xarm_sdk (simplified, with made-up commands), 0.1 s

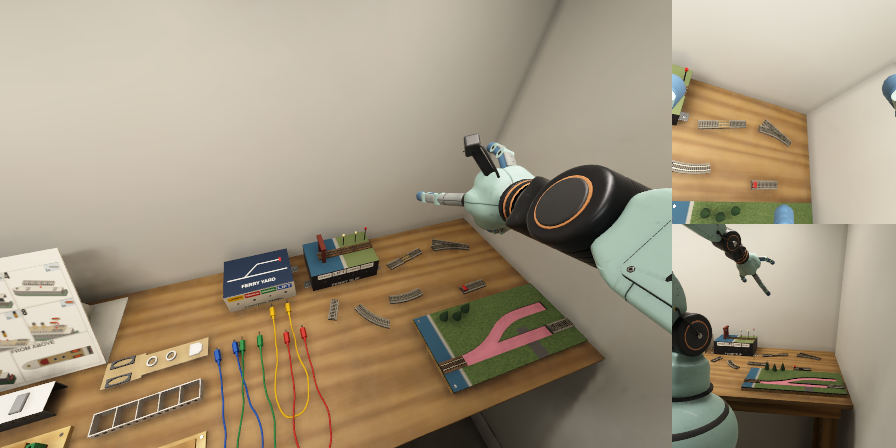R 376 -114 412, 83 -24 -50, -20 -97 13, 142, tips 0 -82 147, 71 41 147, -71 41 147. Base. Camera 53 194 682, 72 -14 -68, -20 -98 0
arm.set_servo_cartesian([376.2, -114.3, 412.4, 165.2, -58.9, 1.2])
arm.set_gripper_position(850)
arm.move_thumb(0.0, -81.8, 146.7)
arm.move_index(70.7, 40.7, 146.7)
arm.move_middle(-70.7, 40.7, 146.7)
base.move(0.0, 0.0, 0.0)

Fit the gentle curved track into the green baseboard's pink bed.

arm.set_servo_cartesian([379.5, -112.2, 399.6, 160.0, -54.6, 8.2])
arm.set_gripper_position(750)
arm.move_thumb(0.0, -69.8, 146.7)
arm.move_index(60.5, 34.6, 146.8)
arm.move_middle(-60.5, 34.7, 146.8)
base.move(-0.1, -0.1, 0.0)
